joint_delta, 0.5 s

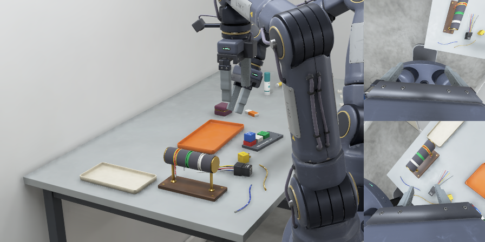R joints 46 9 34 103 2 59 -57, 432 -276 1070, 20 40 -89, 67 -72 -17, 55. L joints -58 12 -10 86 -11 97 48, 308 29 1233, 0 0 -100, 0 -100 0, 110. Torso joints 537. Base. Camera -175 1271 1654, 42 -84 -35, -90 -44 -4

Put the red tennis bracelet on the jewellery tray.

R529685553428501463300484 L500500500500500501500500 B500500500
